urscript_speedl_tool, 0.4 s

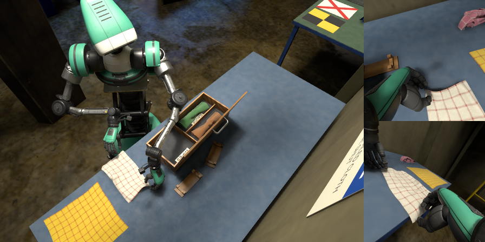R -348 1222 635, 18 92 -36, -29 -30 -91, 26, tips 15 26 124, 21 68 126, 4 67 125, -12 68 121, -27 70 110. L -149 1216 428, -52 85 -5, -70 -39 59, 26, tips 15 -26 124, 21 -67 125, 4 -67 126, -13 -68 121, -27 -70 109. Base. Camera 2069, 2 82 57, 100 -2 0

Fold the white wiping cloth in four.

speedl(in_tool([-0.003, -0.024, -0.020, 0.00, 0.00, 0.00]), a=5) # right
rq_move(186) # right
set_thumb([0.000, 0.000, 0.000]) # right
set_index([0.000, 0.000, 0.000]) # right
set_middle([0.000, 0.000, 0.000]) # right
set_ring([0.000, 0.000, 0.000]) # right
set_little([0.000, 0.000, 0.000]) # right
speedl(in_tool([-0.009, 0.002, -0.042, 0.10, 0.00, 0.04]), a=5) # left
rq_move(185) # left
set_thumb([0.000, 0.000, 0.000]) # left
set_index([0.000, 0.000, 0.000]) # left
set_middle([0.000, 0.000, 0.000]) # left
set_ring([0.000, 0.000, 0.000]) # left
set_little([0.000, 0.000, 0.000]) # left
set_base([0.000, 0.000, 0.000])
